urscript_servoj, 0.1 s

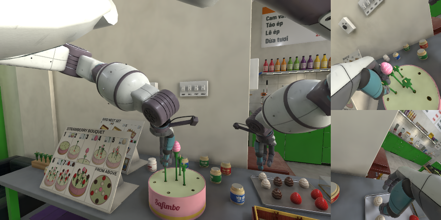R joints 93 49 -101 73 50 -51 74, 865 -444 89, 1 1 -100, 88 -48 1, 45, tips 21 25 153, 34 90 155, 9 91 155. L joints 109 13 -115 116 52 -95 130, 574 -72 170, 5 7 -100, -92 -38 -8, 1, tips 21 -49 153, 33 -70 154, 9 -71 154. Torso joints 533. Base. Camera 34 -296 417, 92 37 -9, 37 -93 -2
servoj([1.6294, 0.8591, -1.7709, 1.2812, 0.8703, -0.8924, 1.2974]) # right
rq_move(159) # right
set_thumb([0.021, 0.025, 0.153]) # right
set_index([0.034, 0.090, 0.155]) # right
set_middle([0.009, 0.091, 0.155]) # right
servoj([1.8987, 0.2259, -2.0105, 2.0185, 0.9051, -1.6559, 2.2762]) # left
rq_move(253) # left
set_thumb([0.021, -0.049, 0.153]) # left
set_index([0.033, -0.070, 0.154]) # left
set_middle([0.009, -0.071, 0.154]) # left
set_torso([0.533])
set_base([0.000, 0.000, 0.0000])

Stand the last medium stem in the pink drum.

set_thumb([0.021, 0.026, 0.153]) # right
set_index([0.033, 0.091, 0.155]) # right
servoj([1.8915, 0.2244, -2.0150, 2.0145, 0.8968, -1.6540, 2.2783]) # left
rq_move(255) # left
set_thumb([0.022, -0.062, 0.148]) # left
set_index([0.032, -0.063, 0.152]) # left
set_middle([0.008, -0.064, 0.150]) # left
set_base([0.000, 0.000, -0.0001])
